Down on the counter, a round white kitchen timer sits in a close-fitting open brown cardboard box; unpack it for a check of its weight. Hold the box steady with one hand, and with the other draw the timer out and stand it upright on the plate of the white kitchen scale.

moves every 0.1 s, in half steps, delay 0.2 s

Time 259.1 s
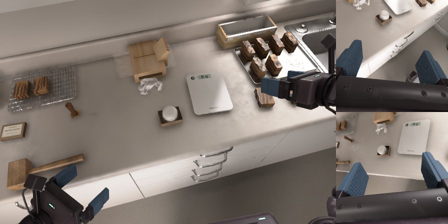C558 R567613344447554566585529545094e657645319 L451631285550541577585496447094e384677213

hold
R496502501500496498500 L503502507500504502500
R487506504502490498500 L507508519500508502500
R478514508503482496500 L512514535497514504500
R469520513503476494500 L518522548497520506500
R463524516503470492500 L522528561497524508500
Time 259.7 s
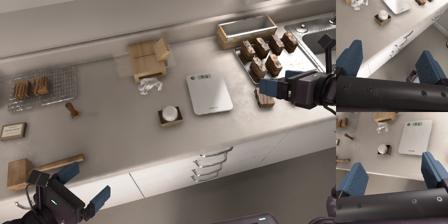C558 R565614344445554564583528549094e656646320 L452632288552541574583497444094e384677214

R455530517506466491500 L524536571496528510500
R450538518506462491500 L527542578494528509500
R448542520506462491500 L529546580494528509500
R448546520506462491500 L527546580496526510500
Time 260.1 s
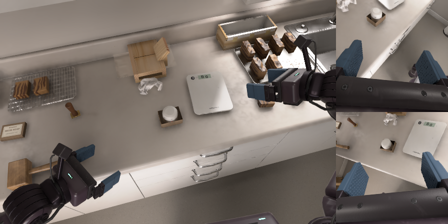C558 R557620347435555552571521567094e652651324 L457638301562547562571499430094e383671219

R446548519508462491500 L525546577497526508500e505488576
R444552521506462491500 L525548577497524508500e513516589
R443558523506462491500 L527552578497522508500e520534597
R441562522506462491500 L528552576497522508500
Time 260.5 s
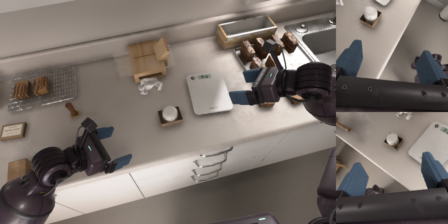C558 R546629351427558535551514585094e644660329 L462647317570553548557500418094e382663232

R439566524506462491500 L528552576497520506500
R435568525506462491500 L526552575497518506500
R433576525506462491500 L524554573497518506500
R431580527508464491500 L524554573497518506500
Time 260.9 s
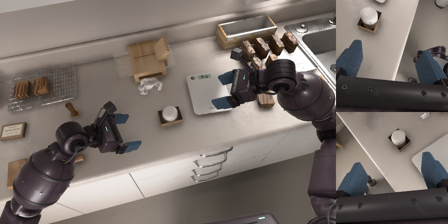C558 R533642357424562517527508596094e634669334 L468658333574557536544501410094e387670251

R430584529508466491500 L524556575497516506500
R428584530506468491500e429538514 L524556573499514506500
R428584530506470491500 L524556573499512504500
R434578527503474492500 L521552566499510504500
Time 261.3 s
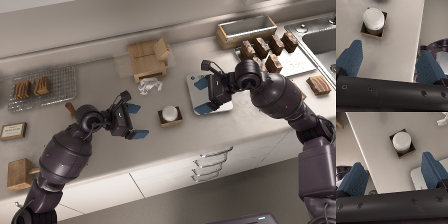C558 R519659363426567500502502600094e622676338 L472669348575561525532500405094e396677267

R445564523503482496500 L519544556498506502500
R459546517502490498500 L513532541500504502500
R469532513502494498500 L509522530
R482520509 L505514519
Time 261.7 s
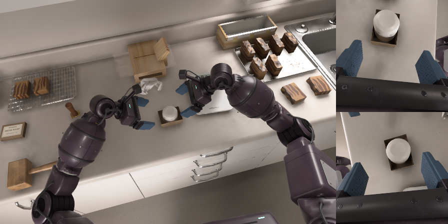C558 R506674368429570489485501599094e608682340 L477679361576562520525500403094e405682279

hold
hold
hold
R500502500 L500502500
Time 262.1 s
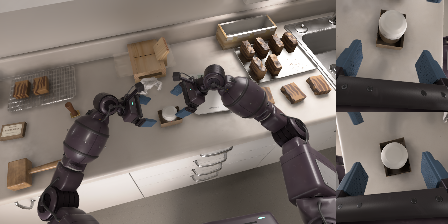C558 R503677370430571488484500599094e604683340 L478682364575563519525500403094e408683282

R498510502 L508514503
R492520501 L517530505
R484530499 L529548507
R476534498 L535558510500500500492
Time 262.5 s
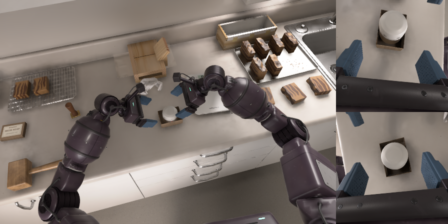C558 R503678370430571489484500599094e604684340 L479684364575563519525500403094e409683282

R470536497 L535554510
R470536497500502500490 L529544507
R472532495 L522530504
R478526496 L514520502500500500477
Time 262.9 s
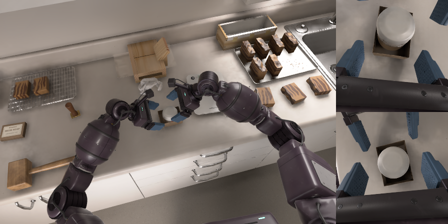C558 R498685370430571488484500599094e601687339 L485694366575563519525500403086e412688283

R484518497 L506510501
R490512498 L502504500
hold
hold
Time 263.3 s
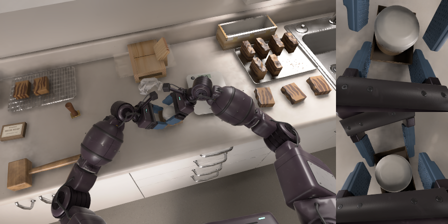C558 R493690369430570489485500599084e598689339 L488698367576563519525500403066e414691283

R500500500500500500471
hold
hold
hold
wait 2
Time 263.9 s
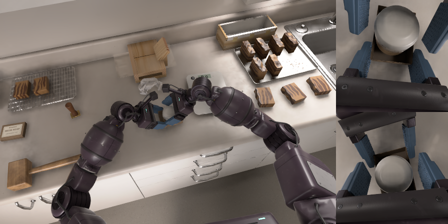C558 R493691369430570489485500599079e598690338 L488698367576563519525500403065e414691284

hold
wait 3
R500488500
R500474500
R500456500
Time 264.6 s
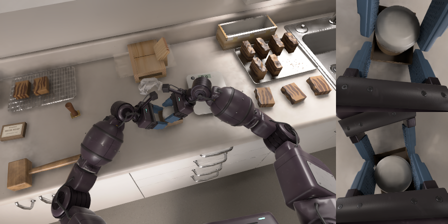C558 R493691369430571489485500599061e598690338 L488698367576563519525500403065e414691284

R500448500
R500450502
R500460500
R500476500
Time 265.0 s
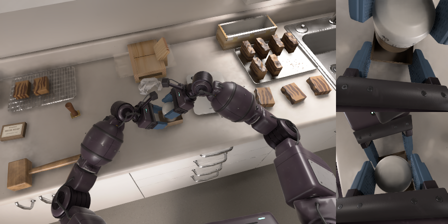C558 R493682369430571489485500599061e597686340 L488698367576563519525500403065e414691284

hold
hold
L500500500
hold
hold
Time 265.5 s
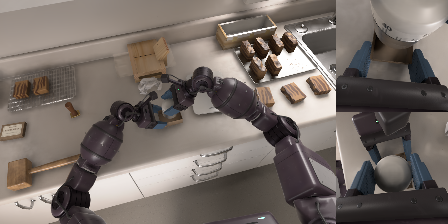C558 R493678369430571489485500599061e596683341 L488698367576563519525500403065e414691283

hold
R511496508 L500500500500500500529
R524494516500502500500
R538492527500510500500
R549492535500518500500
R562492543500526500500 L494496499
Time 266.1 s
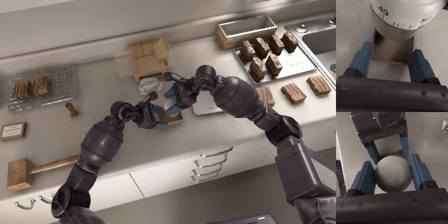C558 R496677371430570490486500599061e598682341 L488698367576563519525500403065e414691284

R574494551500532500500 L487490496
R582498557500534500500 L477480492
R583502559500536500500 L470470487500498500500
R583508559500536500500 L461458479500494500500
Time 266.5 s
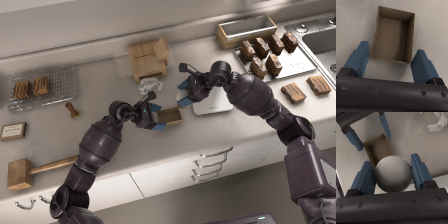C558 R510675380429570504505500600061e608681340 L486696366576563519525500403082e414690283

R584514557500534500500 L456450472500488500500
R576520552500532500500 L455446466500484500500
R567526546500530500500 L457444464500482500500
R549530535500522500500 L463450465500482500500
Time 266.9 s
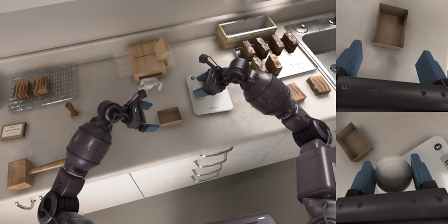C558 R527678392432570521530500595061e621681337 L478687362574563524531500405094e407686278

R536528524500516500500 L471456469498484500500
R522522514 L478468474498488500500
R511514508 L485476481500492500500
R504508503 L492488488
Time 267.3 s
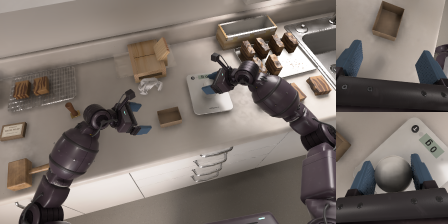C558 R537683399436570531544501590061e628682334 L471677355571563533542500409094e399680270

hold
hold
hold
hold
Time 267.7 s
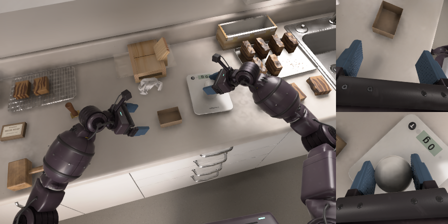C558 R537685399436570531544501590061e629683333 L470675353570563534544500410094e397678267

R500502500
R500508500
R500510498
R500508498
R500506500
R500508500
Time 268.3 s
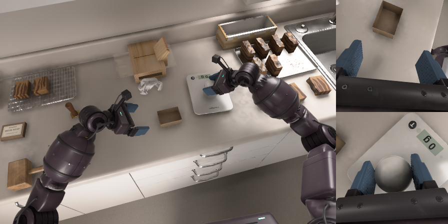C558 R537686399436570531544501590061e629684333 L470675353570563534544500410094e397678268

R500500500
hold
hold
hold
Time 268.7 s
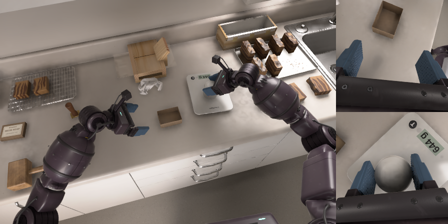C558 R537686399436570531544500590061e629684332 L470675353570563534544500410094e397678267

hold
hold
R500500500500500500533
hold
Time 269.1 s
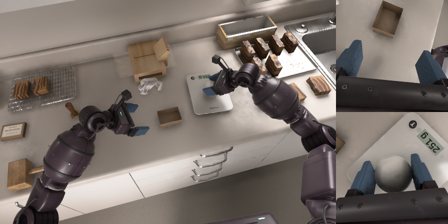C558 R537686399436570531544500590061e629684332 L470675353570563534544500410094e397678268

hold
hold
hold
hold
